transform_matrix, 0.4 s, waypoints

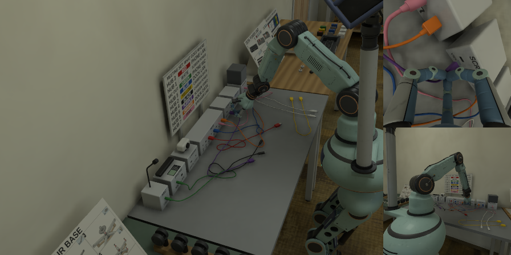R 582 -217 845, 58 -2 -82, 34 -90 27, 1, tips 0 -9 133, 5 3 130, -8 6 133. Base. Camera -65 1486 1977, 40 -73 -55, -90 -42 -9
matrix: 0.743 0.338 0.578 0.582 0.430 -0.903 -0.025 -0.217 0.513 0.267 -0.816 0.845; gripper: 0.001; thumb: 0.000 -0.009 0.133; index: 0.005 0.003 0.130; middle: -0.008 0.006 0.133
base: 0.000 0.000 0.000

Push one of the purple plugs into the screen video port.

matrix: 0.705 0.381 0.599 0.590 0.460 -0.888 0.024 -0.218 0.540 0.259 -0.801 0.846; gripper: 0.000; thumb: 0.000 -0.001 0.128; index: -0.001 0.000 0.126; middle: 0.002 -0.001 0.125
